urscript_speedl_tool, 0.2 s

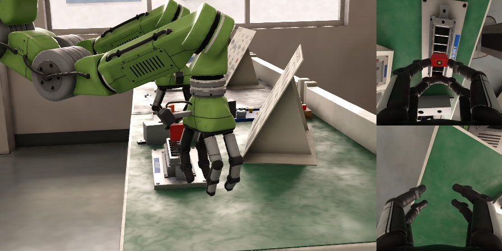R 28 303 817, 0 100 0, -50 -1 87, 52, tips 18 -34 147, 18 34 146, -18 34 147, -18 -33 146. L -40 294 1204, 0 100 0, -99 0 -17, 28, tips 18 22 146, 18 -22 146, -18 -6 141, -18 6 141. Base. Camera 412, -1 24 97, 100 3 0

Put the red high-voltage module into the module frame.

speedl(in_tool([0.000, 0.000, 0.000, 0.00, 0.00, 0.00]), a=5) # right
rq_move(150) # right
set_thumb([0.000, 0.000, 0.000]) # right
set_index([0.000, 0.000, 0.000]) # right
set_middle([0.000, 0.000, 0.000]) # right
set_ring([0.000, 0.000, 0.000]) # right
speedl(in_tool([0.065, 0.000, 0.004, 0.00, -0.01, 0.28]), a=5) # left
rq_move(229) # left
set_thumb([0.000, 0.000, 0.000]) # left
set_index([0.000, 0.000, 0.000]) # left
set_middle([0.000, 0.000, 0.000]) # left
set_ring([0.000, 0.000, 0.000]) # left
set_base([0.000, 0.000, 0.00])
